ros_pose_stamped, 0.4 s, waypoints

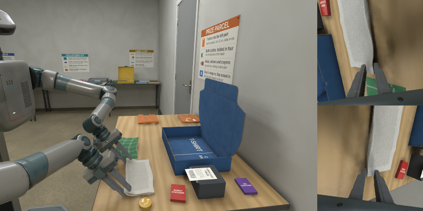R 608 -270 791, 61 0 -79, 79 0 61, 22. L 609 -45 791, 62 1 -79, -79 0 -62, 22. Base. Camera 655 -872 1302, 13 96 -26, 99 -14 1
right_pose: {position: {x: 0.6079, y: -0.2703, z: 0.7914}, orientation: {x: 0.668, y: 0.670, z: 0.230, w: 0.228}}
right_gripper: {position: 0.0216}
left_pose: {position: {x: 0.6088, y: -0.0449, z: 0.7911}, orientation: {x: -0.670, y: 0.667, z: -0.230, w: 0.233}}
left_gripper: {position: 0.0216}
base: {forward: 0.0000, left: 0.0000, turn_left: 0.000}

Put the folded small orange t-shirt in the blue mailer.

right_pose: {position: {x: 0.5455, y: -0.2703, z: 0.8368}, orientation: {x: 0.693, y: 0.695, z: 0.137, w: 0.134}}
right_gripper: {position: 0.0346}
left_pose: {position: {x: 0.5466, y: -0.0460, z: 0.8358}, orientation: {x: -0.695, y: 0.693, z: -0.135, w: 0.135}}
left_gripper: {position: 0.0346}
base: {forward: 0.0001, left: 0.0003, turn_left: 0.000}
